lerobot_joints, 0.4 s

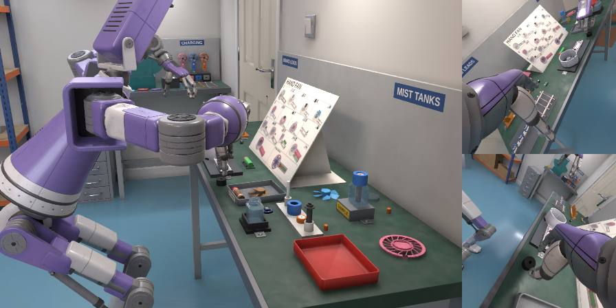R joints 123 64 -89 125 109 -58 -34, 405 -120 50, 0 0 -100, 1 100 0, 26, tips 15 19 125, 15 75 126, 7 43 74, -10 40 66. L joints 105 117 -52 120 125 -69 -29, 339 401 187, 0 0 -100, -82 57 0, 96, tips 15 12 123, 21 -106 124, 4 -106 125, -13 -107 122. Torso joints 285. Base. Camera 162 -1285 480, 21 93 -31, 97 -23 -1
{"right_j1.pos": 123.3, "right_j2.pos": 64.3, "right_j3.pos": -89.1, "right_j4.pos": 124.9, "right_j5.pos": 108.7, "right_j6.pos": -58.1, "right_j7.pos": -34.4, "right_grip.pos": 27, "right_thumb_x.pos": 15.0, "right_thumb_y.pos": 18.5, "right_thumb_z.pos": 124.5, "right_index_x.pos": 15.4, "right_index_y.pos": 75.3, "right_index_z.pos": 125.7, "right_middle_x.pos": 6.6, "right_middle_y.pos": 43.3, "right_middle_z.pos": 74.0, "right_ring_x.pos": -10.0, "right_ring_y.pos": 40.3, "right_ring_z.pos": 66.0, "left_j1.pos": 105.4, "left_j2.pos": 117.3, "left_j3.pos": -52.4, "left_j4.pos": 119.5, "left_j5.pos": 125.3, "left_j6.pos": -69.5, "left_j7.pos": -28.8, "left_grip.pos": 100, "left_thumb_x.pos": 15.0, "left_thumb_y.pos": 12.0, "left_thumb_z.pos": 123.1, "left_index_x.pos": 21.1, "left_index_y.pos": -105.6, "left_index_z.pos": 124.2, "left_middle_x.pos": 4.0, "left_middle_y.pos": -106.2, "left_middle_z.pos": 125.3, "left_ring_x.pos": -12.6, "left_ring_y.pos": -106.9, "left_ring_z.pos": 121.5, "t1.pos": 285.3, "forward.pos": 0.0, "left.pos": 0.0, "turn_left.pos": 0.0}

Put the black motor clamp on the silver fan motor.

{"right_j1.pos": 121.3, "right_j2.pos": 64.6, "right_j3.pos": -93.0, "right_j4.pos": 125.9, "right_j5.pos": 105.0, "right_j6.pos": -54.0, "right_j7.pos": -35.0, "right_grip.pos": 27, "right_thumb_x.pos": 15.1, "right_thumb_y.pos": 18.5, "right_thumb_z.pos": 124.5, "right_index_x.pos": 15.4, "right_index_y.pos": 75.4, "right_index_z.pos": 125.7, "right_middle_x.pos": 6.6, "right_middle_y.pos": 43.5, "right_middle_z.pos": 73.4, "right_ring_x.pos": -9.9, "right_ring_y.pos": 40.3, "right_ring_z.pos": 66.1, "left_j1.pos": 105.4, "left_j2.pos": 117.3, "left_j3.pos": -52.2, "left_j4.pos": 119.5, "left_j5.pos": 125.4, "left_j6.pos": -69.6, "left_j7.pos": -28.7, "left_grip.pos": 100, "left_thumb_x.pos": 15.0, "left_thumb_y.pos": 12.0, "left_thumb_z.pos": 123.1, "left_index_x.pos": 21.1, "left_index_y.pos": -105.6, "left_index_z.pos": 124.2, "left_middle_x.pos": 3.9, "left_middle_y.pos": -106.2, "left_middle_z.pos": 125.3, "left_ring_x.pos": -12.6, "left_ring_y.pos": -106.9, "left_ring_z.pos": 121.5, "t1.pos": 284.5, "forward.pos": 0.0, "left.pos": 0.0, "turn_left.pos": 0.0}
